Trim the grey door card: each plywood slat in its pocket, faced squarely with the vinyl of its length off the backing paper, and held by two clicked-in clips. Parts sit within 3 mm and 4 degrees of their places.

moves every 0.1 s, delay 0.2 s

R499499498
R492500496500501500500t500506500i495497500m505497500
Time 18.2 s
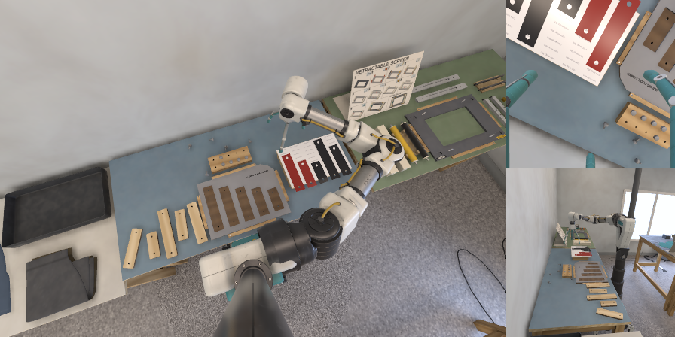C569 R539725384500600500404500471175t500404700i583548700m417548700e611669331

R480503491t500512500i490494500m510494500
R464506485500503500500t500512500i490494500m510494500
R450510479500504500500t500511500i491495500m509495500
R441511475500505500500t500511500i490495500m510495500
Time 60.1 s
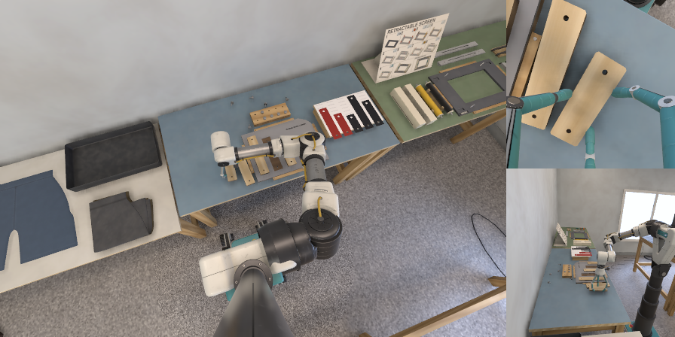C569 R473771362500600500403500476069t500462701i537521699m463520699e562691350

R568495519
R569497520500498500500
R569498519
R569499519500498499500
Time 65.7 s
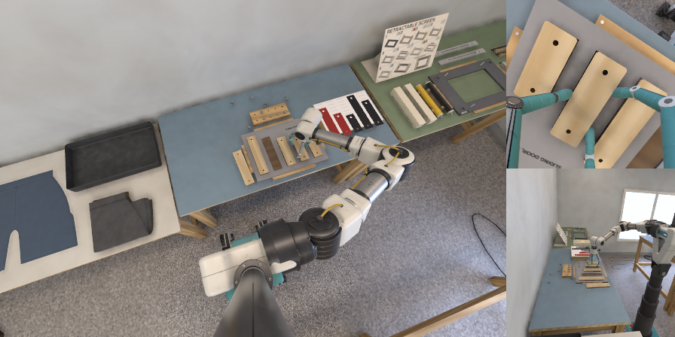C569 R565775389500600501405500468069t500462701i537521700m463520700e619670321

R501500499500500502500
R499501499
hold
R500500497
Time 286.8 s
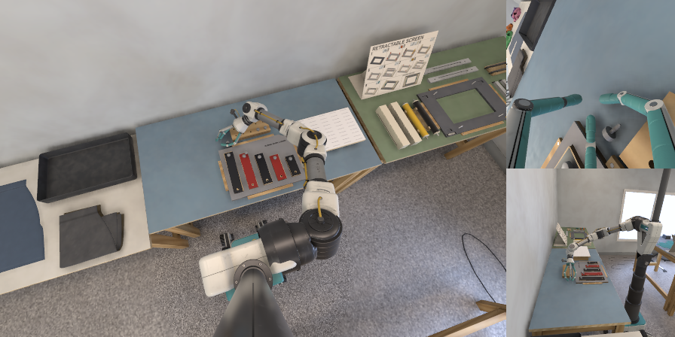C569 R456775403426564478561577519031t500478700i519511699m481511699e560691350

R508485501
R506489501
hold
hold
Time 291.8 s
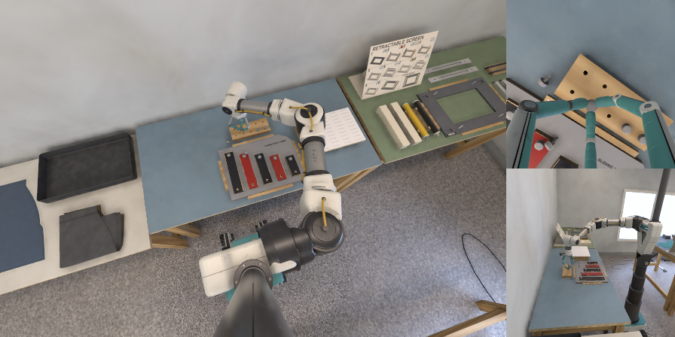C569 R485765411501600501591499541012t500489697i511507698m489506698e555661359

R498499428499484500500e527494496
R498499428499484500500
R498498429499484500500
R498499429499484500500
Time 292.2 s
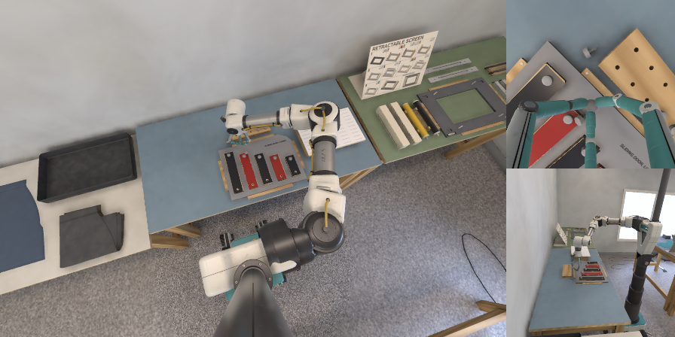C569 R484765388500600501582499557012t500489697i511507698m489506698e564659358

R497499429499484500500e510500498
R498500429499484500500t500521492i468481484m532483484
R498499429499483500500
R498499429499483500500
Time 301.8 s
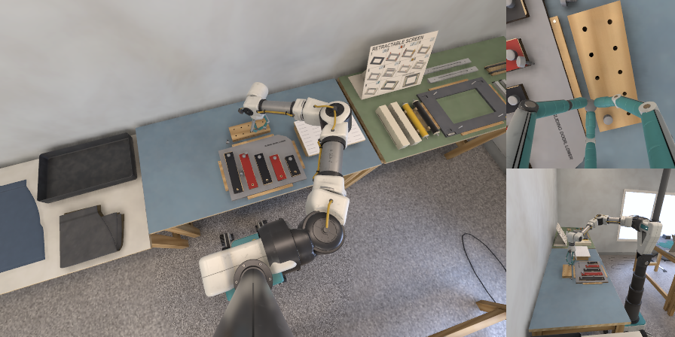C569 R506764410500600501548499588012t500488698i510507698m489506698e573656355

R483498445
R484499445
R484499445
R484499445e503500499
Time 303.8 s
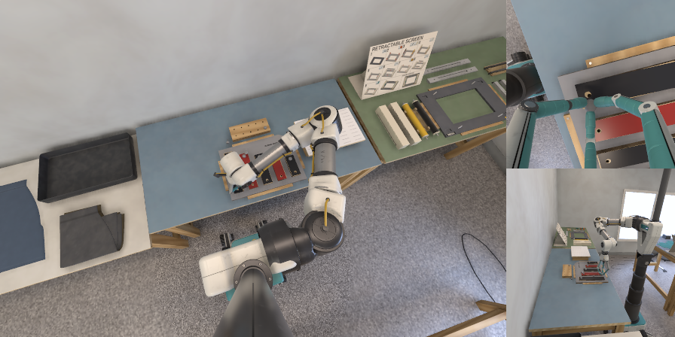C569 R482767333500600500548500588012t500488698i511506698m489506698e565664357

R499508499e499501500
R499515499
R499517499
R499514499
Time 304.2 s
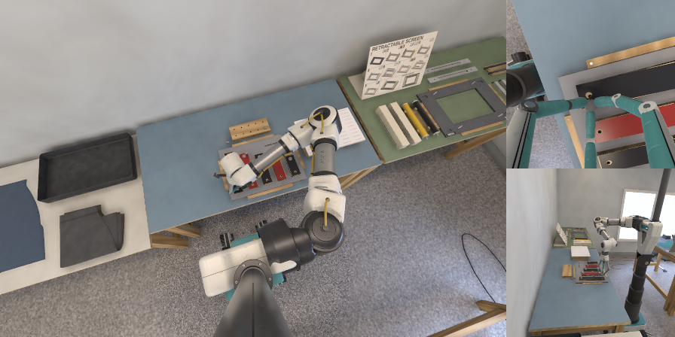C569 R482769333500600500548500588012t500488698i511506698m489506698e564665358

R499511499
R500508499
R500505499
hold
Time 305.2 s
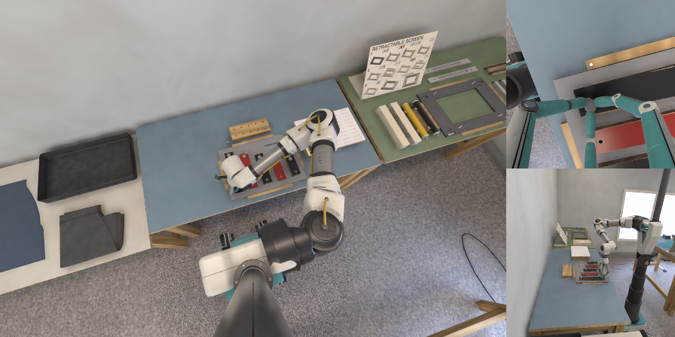C569 R482774333500600500548500588012t500487698i511506698m489506698e563668357

Rt500506498i492495497m508495497
Rt500499500i501500500m499500500
Rt500499500i501501500m499501500
Rt500499500i501501500m499501500
Rt500498500i501501500m499501500
Rt500496500i503501500m497502500
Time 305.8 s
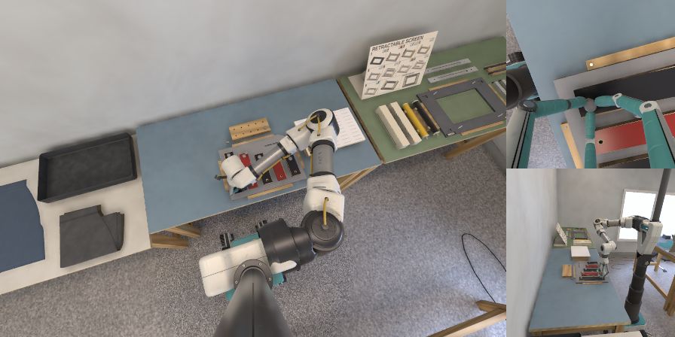C569 R482774333500600500548500588017t500485698i513507698m487507698e563668357

Rm497501500
Rt500497500i504502500m497502500
Rt500498501i503502501m497501501
Rt500498501m498501501
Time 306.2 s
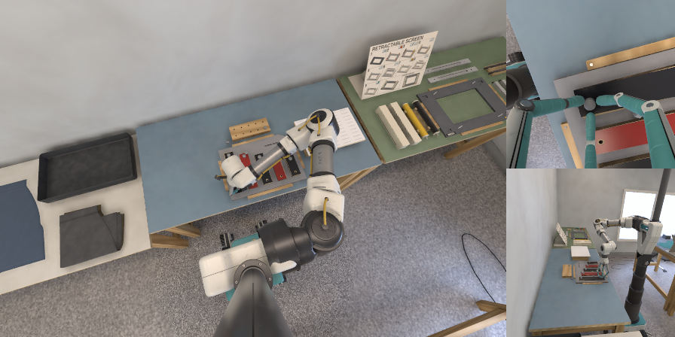C569 R482774333500600500548500588023t500481698i515509698m484509698e563668357

Rt500498501i502501501m498501501
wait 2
R500496500496500502500t500505500i496498500m504498500
R501494501491500505500
R502492502487500507500t500505500i495498500m505498500
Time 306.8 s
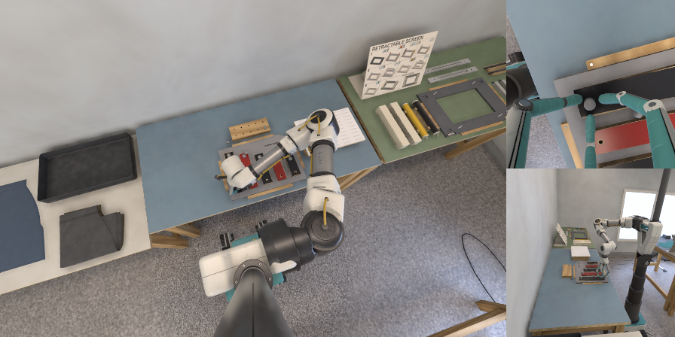C569 R482774333500600499548501588029t500480699i518510700m482510700e564668357

R503492502486500507500t500505500i496498500m504498500
R501494501490500505500t500505500i496497500m504497500
R499497500t500505500i496497500m504497500
R499500499498500501500t500505500i496497500m504497500
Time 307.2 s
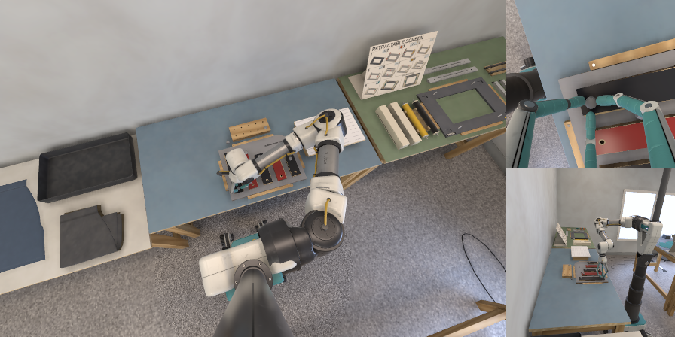C569 R483772333493599486547515587016t500486699i513508700m487508700e572666355

R499503499t500505500i495498500m504498500
R499507498t500505500i495498500m505498500
R500512498t500505500i495498500m505498500
R499515498t500504500i496497500m504498500
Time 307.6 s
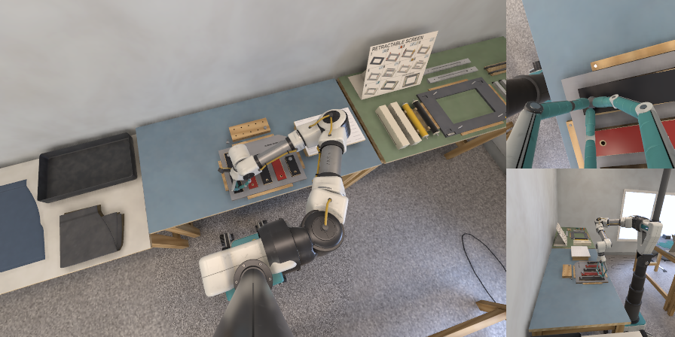C569 R482772333491598483547519586004t500493699i508504700m492504700e572666355

R500519497i496498500m505498500
R500519496t500502499
hold
Rt500501500
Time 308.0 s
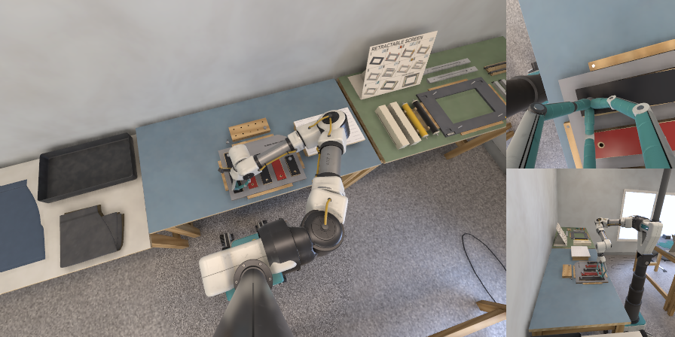C569 R481773334491598484547518587001t500494700i506502699m492502699e571667356

Rt500501500m505500501
Rm501503501
Rt500506498i494498498m508499498
R499514495t500505498i496499499m506500498
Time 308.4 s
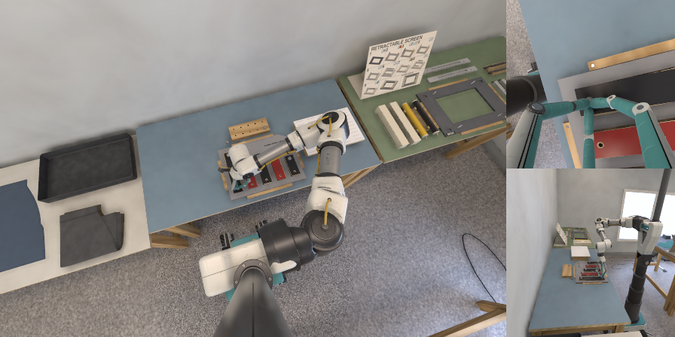C568 R481774335491598484547518587001t500493700i506501698m492501699e571667356

R500507495t500497499i503503500m500503500e502502499
R502498501500498500500t500488500i510507502m493507502e505495499
R506488511501494500500t500485501i513509502m490509502e511486499
R512483528503490500500i514509503m488510503e516480498
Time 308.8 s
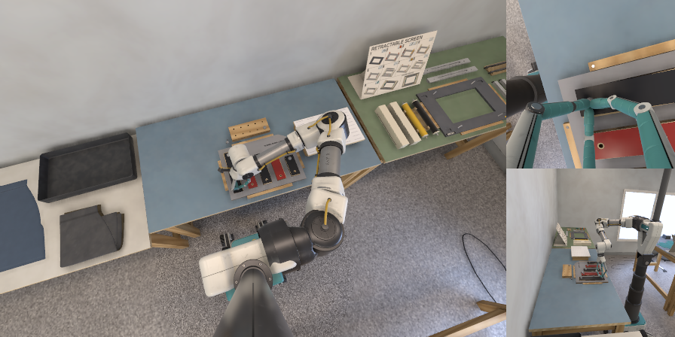C569 R481774334491598484547518587002t500492698i506502697m492502697e571667356

R519484545504487500500i506504501m494504501e518478497
R524492557504485499500i501501500m498501500e516480497
R527497564504484499500m500499500e514483497
R527498566504484499500
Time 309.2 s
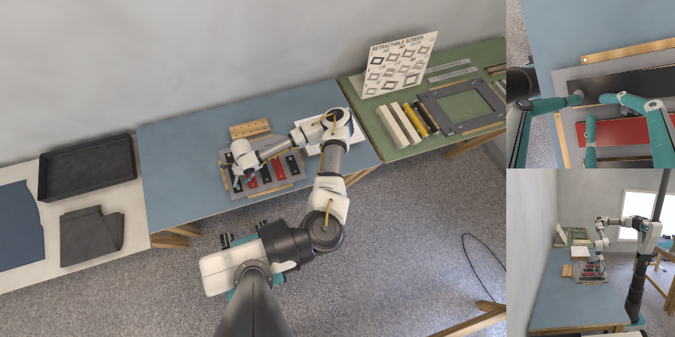C569 R487770344493599486537516592032t500478700i519511700m481512700e577661355

R527498566504484500500
R527498566504484499500
R527499566505484499500
R527499566505484499500e500496500
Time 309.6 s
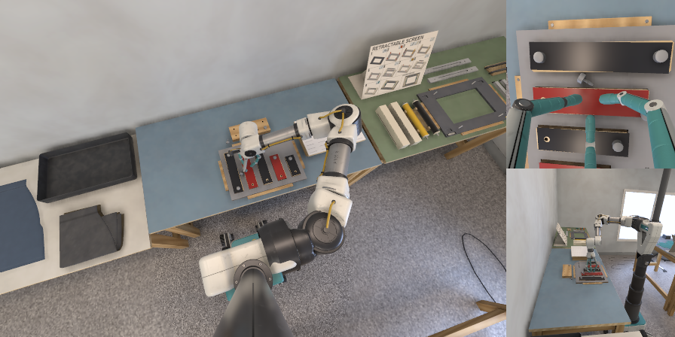C569 R496769366496599489519512597031t500478700i519511699m481511700e580657353

R527499566505484499500e497497501
R527498566505483499500e493498503
R527499565505483499500e492502503
R527499565505484499500e489504504
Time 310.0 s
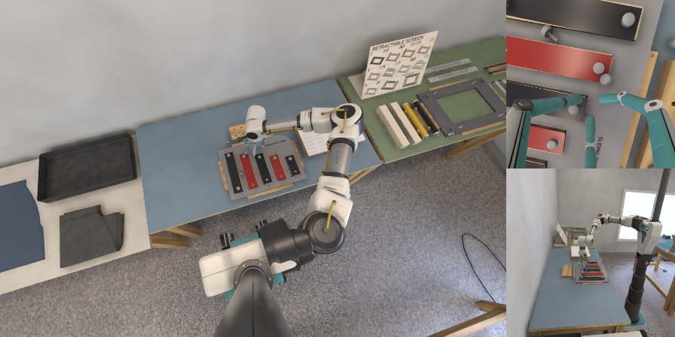C569 R506770388498600493501507600031t500478700i519511699m481511700e579656354

R527498566505484500500e487506504
R525498561504485500500
R522498553504487499500
R515499537503490499500
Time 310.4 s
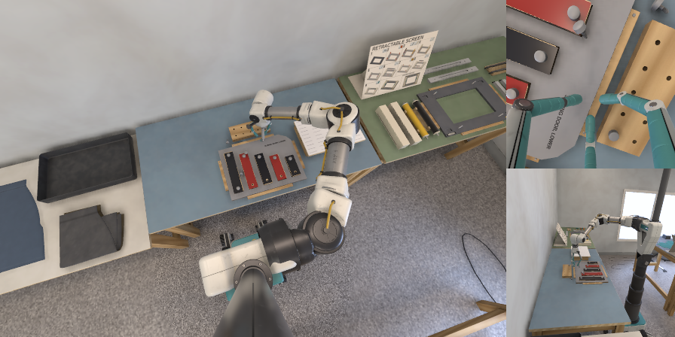C569 R515770411499600497482503598031t500478700i519511699m481511700e575657355

R508499520
R503499507
hold
R499498499501500500500
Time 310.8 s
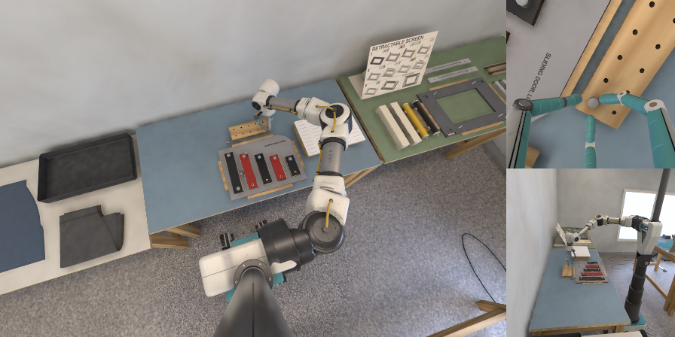C569 R520770423500600499472501596031t500478700i519511699m481511700e571659355

hold
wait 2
R499505499
R498512500
R498516499
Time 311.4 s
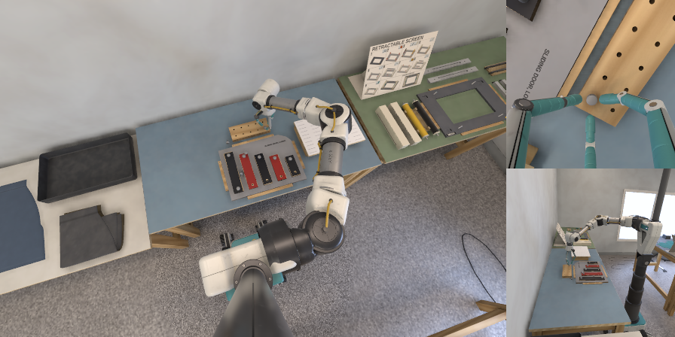C569 R520770423500600500472500596031t500478700i519511699m481511700e571659356

R499515499
R500509499
hold
Rt500501500
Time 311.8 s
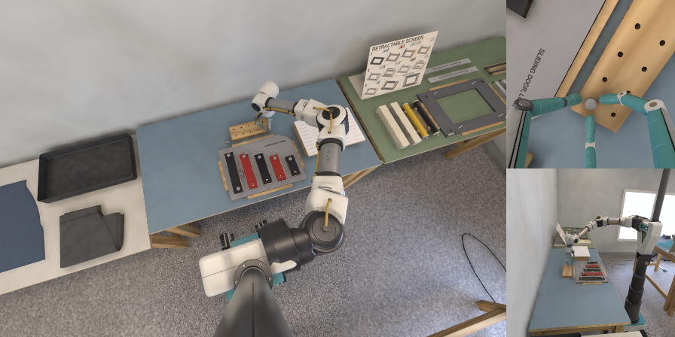C569 R520775423500600500472500596031t500478700i519511699m481510699e570662356

hold
hold
Ri496497500m505498500
Ri491495500m509495500
Ri499499500m502499500
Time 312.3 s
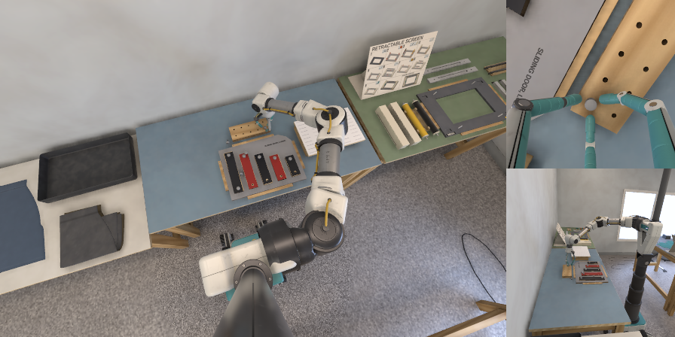C569 R520775424500600500472500596031t500478700i519511699m481510699e569663356

Rt500509497i494496497m508496497
Rt500511497i494497497m507496497
Rt500511497i493496497m508495497
Rt500511497i492495497m507496497
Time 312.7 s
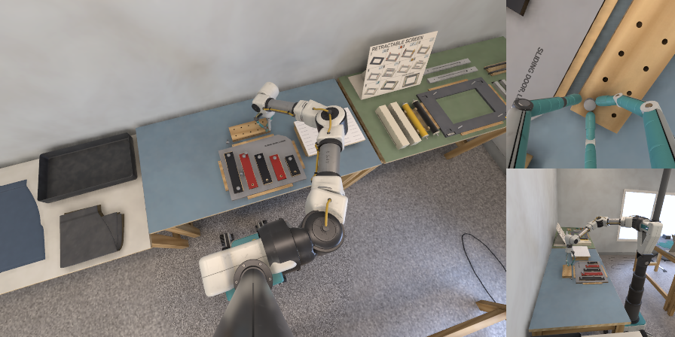C569 R520775424500600500472500596020t500479699i513507698m488507698e569663356

Rt500513497i490493497m509494497
Rt500514496i489492496m511494496
Rt500515496i487492496m512493496
Rt500516495i486491495m513492495
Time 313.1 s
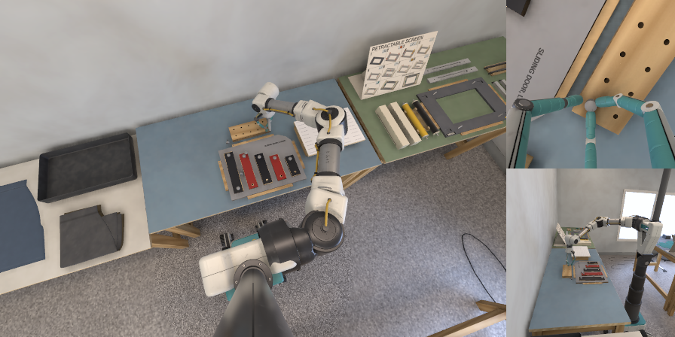C569 R520776424500600500472500596018t500480699i512508697m489506697e569663356

Rt500517495i485490494m514491494
Rt500518494i484489493m515491493
R499498499t500520494i482489493m516490493
R499494499t500521493i481488492m517489492
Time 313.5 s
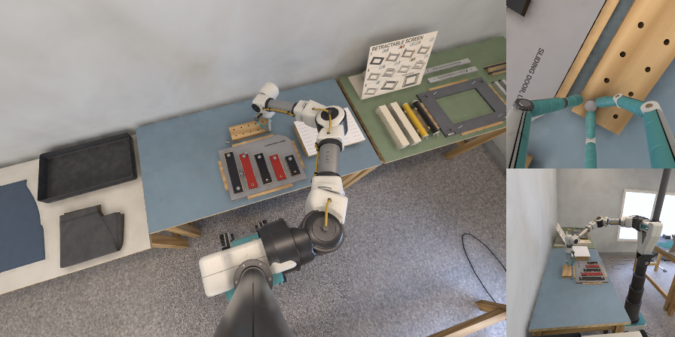C569 R520776424500600500472500596018t500480699i512508697m490506697e569663356

R499490499t500522493i480487491m519489492
R499485499t500522492i479485490m520488491
R499482499i478486489m522488490e504490499
R499479497t500519493i477485489m523488489e504488500
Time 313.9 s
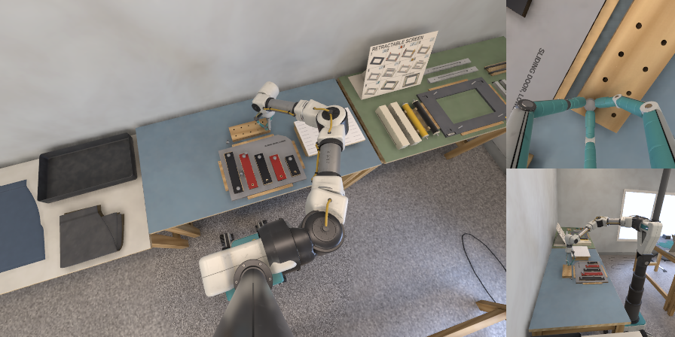C569 R520773423500600500472500596013t500486697i511507697m490505697e570662356

R497479489i475484488m524487489
R495481478t500517494i478487490m521488490
R492487461t500516494i479489490m521489490
R490492449t500491505i507505505m493506505
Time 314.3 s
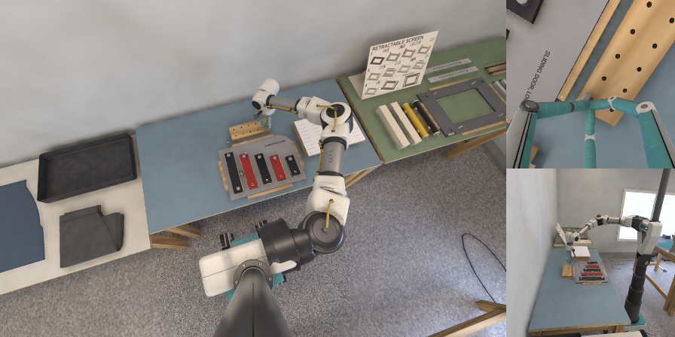C569 R519766420500600500472500596000t500494695i504502695m496501694e574657355

R491497457t500494505i505503505m495504505
R494498475t500496504
Rt500505499i494497498m506497499
Rt500501500i500501500m500501500
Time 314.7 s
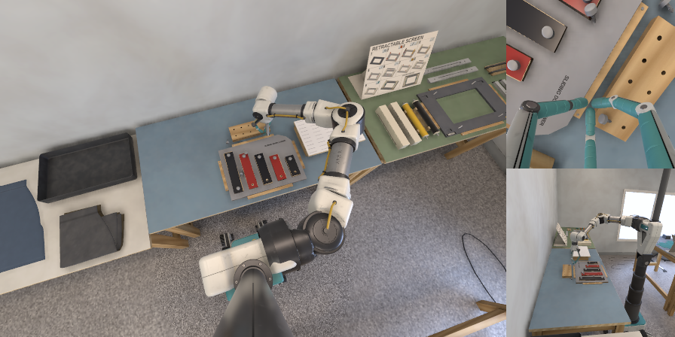C569 R517765408500600501472499596009t500488700i509505699m491505699e580655353

R499499498i501501500
Rt500498501
R499495498t500496500i505503501m495503501
R499485499t500491500i509505501m491505501
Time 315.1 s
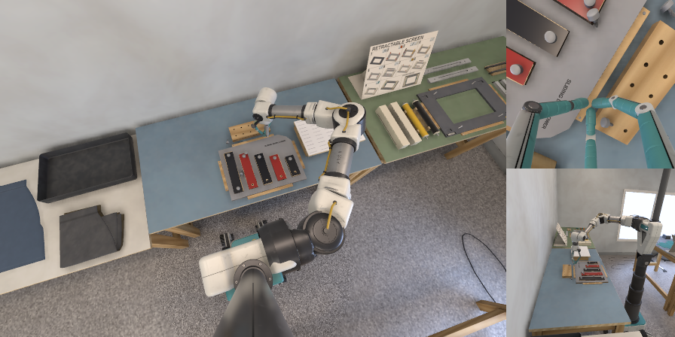C569 R516766408500600500472500596007t500489699i508505699m492505699e581655353

R500477499t500489500i510505500m490505500
R500479499i507504500
Rt500497500
hold
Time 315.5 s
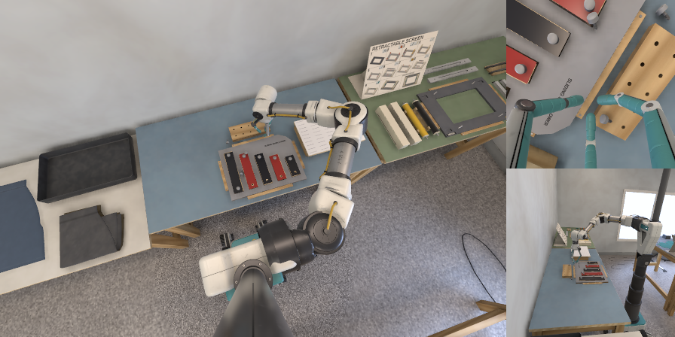C569 R517760408500600500472500596029t500478699i518510699m482510699e582652352

hold
R503505514494501498500
R506511529488502496500
R506514535484503495500
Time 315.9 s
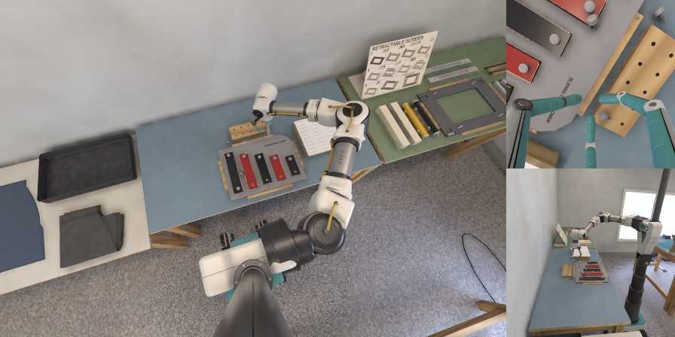C569 R517760409500600499472501596031t500478699i519511699m481511699e581652353

R503512532485503496500
R503509527488502496500
R504507521490502497500
R503505513493501498500
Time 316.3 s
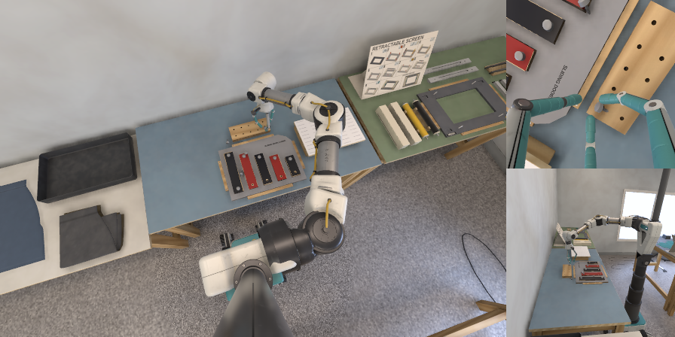C569 R520764419505598481475519595031t500478699i519511700m481511699e561660358

hold
hold
hold
hold
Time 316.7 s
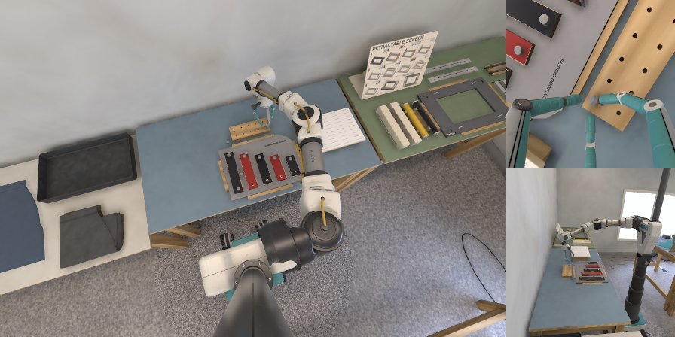C569 R521766422506597475477526594031t500478699i519511700m481511699e549665358

hold
hold
hold
R500497497
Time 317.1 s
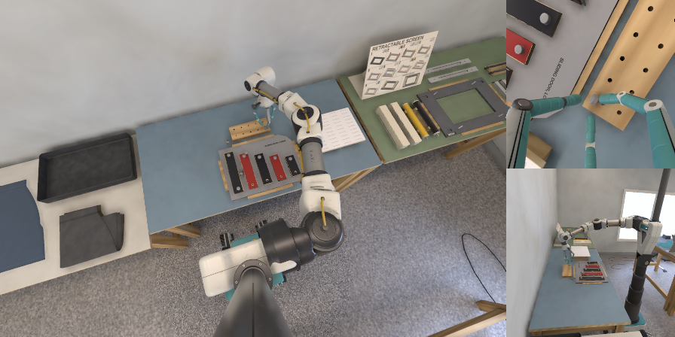C569 R521766422506597475477526594031t500478699i519511700m481511699e549665359

hold
hold
hold
R500505495501500500500
R500511493502499500500
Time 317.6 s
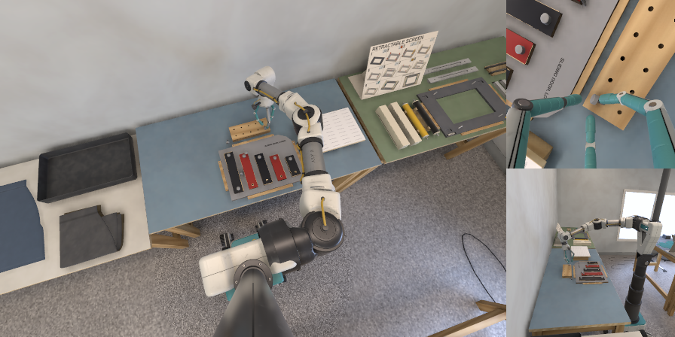C569 R521766422506597475477526594031t500478699i519511700m481511699e550665359

R501515492
R500514493502499501500e504505499
R500512494
R500510495
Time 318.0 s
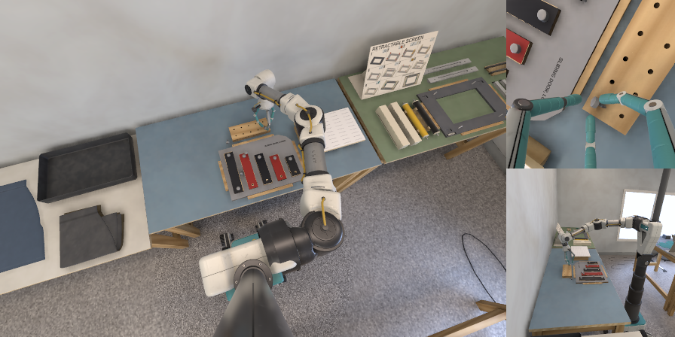C569 R521770421506597477476524594031t500478699i519511700m481511699e552666358

R500507496
hold
hold
hold
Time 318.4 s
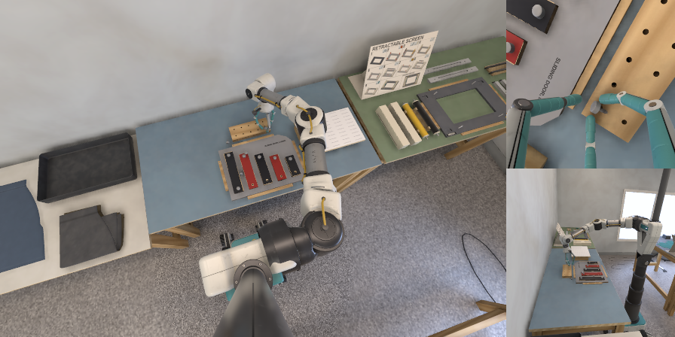C569 R521774420506597477475523594031t500478699i519511700m481511699e553667358

hold
Rt500505500i496497500m504498500
Rt500510500m509495500
Rt500505500i496497500
Rt500505500i495498500m504498500
Rt500502499i495498498m502499499
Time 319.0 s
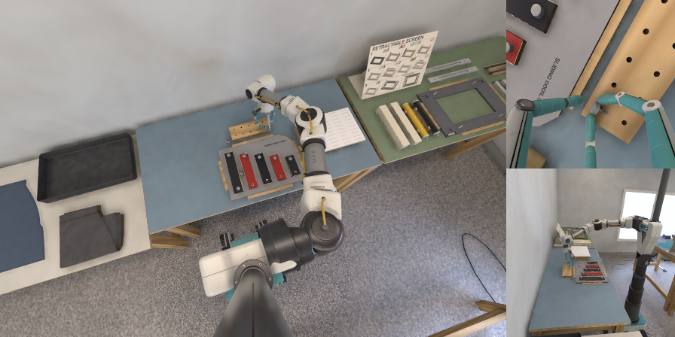C569 R521774420506597478475523594020t500485699i516509700m486508699e553667358

Rt500507497i489495496m508496496
Rt500511495i482491492m516492493
Rt500513495i479490491m520490491
Rt500509497i480491492
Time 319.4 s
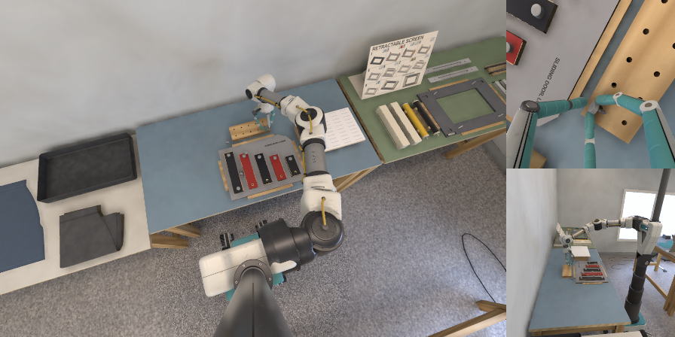C569 R521774420506597477475523594013t500491697i514506699m487505699e553667358

Rt500507498m520493493
R500495498
R499489500
R499484501i480493492
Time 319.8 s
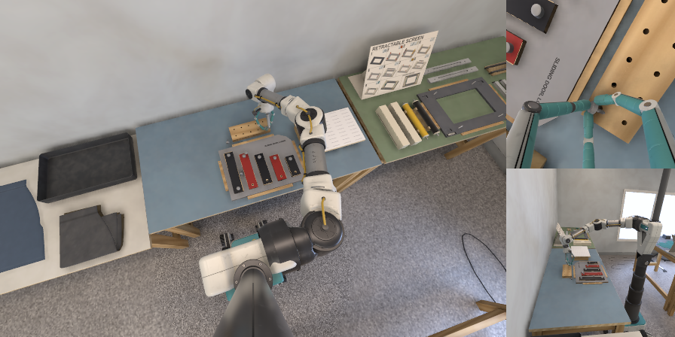C569 R521774420506597477475523594009t500494696i514504698m487503698e553667358

R498481502
R498484501
hold
Rm520494492
